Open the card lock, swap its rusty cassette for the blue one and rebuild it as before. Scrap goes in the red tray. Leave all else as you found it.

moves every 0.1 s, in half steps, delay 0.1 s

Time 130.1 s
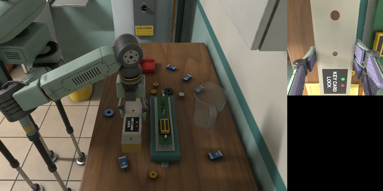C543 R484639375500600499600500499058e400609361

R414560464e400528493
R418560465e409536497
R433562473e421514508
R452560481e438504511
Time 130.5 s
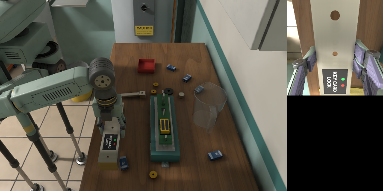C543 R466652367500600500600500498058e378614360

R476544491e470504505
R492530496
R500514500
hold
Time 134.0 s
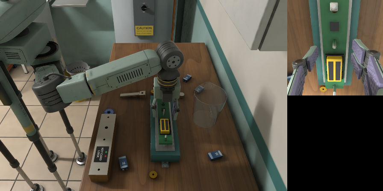C543 R514649385500600500600500498060e428608369

R499510498500500500500
hold
hold
hold
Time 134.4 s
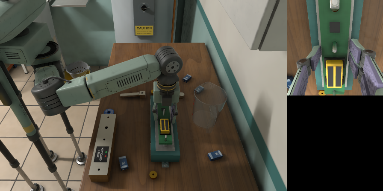C543 R514652385500600500600500499046e427610369

hold
hold
R498482501500500500490
R498462501
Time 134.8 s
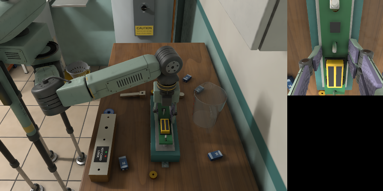C543 R514652385500600500600500499045e427610369

R501448502
R500440500
R500438500
R500438500
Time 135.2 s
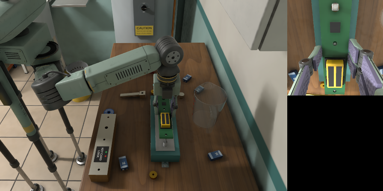C543 R514642385500600500600500499045e428606371

R496444501
R488454502
R466482506
R447510510
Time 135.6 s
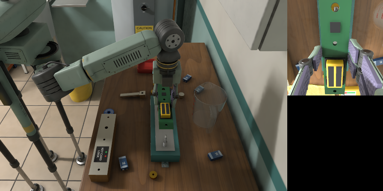C543 R513630385500600500600500499045e429601374

R436544511
R436570511
R438584511
R441584512
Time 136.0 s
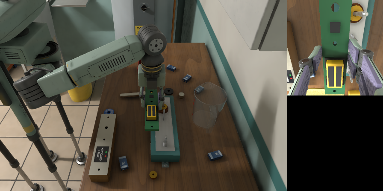C543 R500638387501600499600499499045e416603367

R441588512
R445586511e445534477
R456582507
R473568506
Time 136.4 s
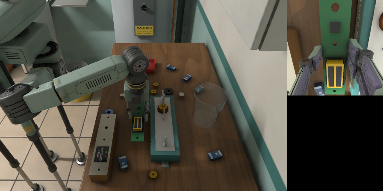C543 R488657390500600500600500499045e404612361

R488548502
R496530501
R498514501
hold
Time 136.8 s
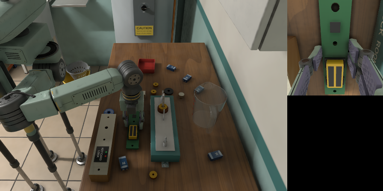C543 R484668390500600500600500499045e400617359

hold
hold
R500500500500500500515
hold
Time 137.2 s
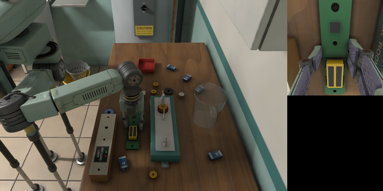C543 R484669391500600500600500499045e400617359

hold
hold
hold
hold
R500488500
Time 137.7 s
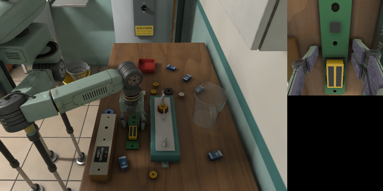C543 R484669391500600500600500499060e400617359

R500470500
R502450499500502500486
R507438502
R519426509500500500500
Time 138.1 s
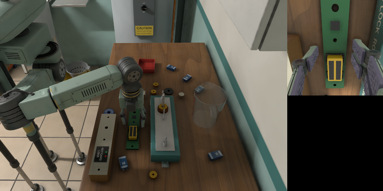C543 R484663390500600500600500498060e400614359

R536412514
R550408518
R560408523
R565422526
